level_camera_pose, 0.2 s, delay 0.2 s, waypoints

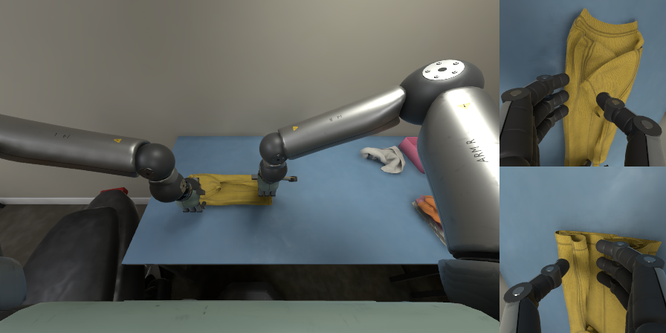R 65 555 396, 0 90 43, 0 43 -90, 33, tips 0 -26 145, 23 25 147, 0 25 146, -23 25 147. L -192 538 324, 0 90 43, 0 -43 90, 34, tips 0 26 145, 23 -25 147, 0 -25 147, -23 -25 147. Base. Head 0 49. Camera 601, 0 75 66, 100 0 0
R516639349500590543500543410033t500500500i500500500m500500500r500500500 L452635331500590543500457590034t500500500i500500500m500500500r500500500 B500500500 E500500

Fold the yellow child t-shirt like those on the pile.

R516638344500597525500525403034 L452631327500595532500468595034 B500501500 E501500
